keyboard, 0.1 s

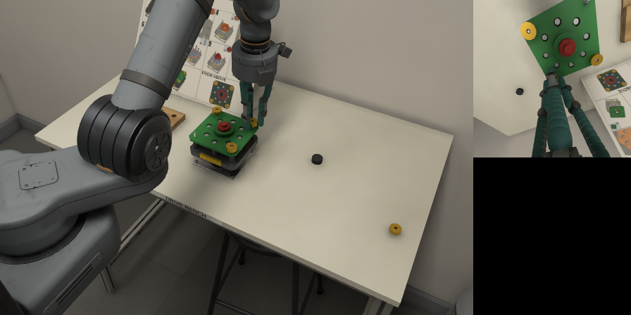R 40 669 840, 0 100 0, -98 0 19, 24. Base. Camera 781, 0 69 73, 100 0 0

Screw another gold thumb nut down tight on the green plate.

> e1 x6
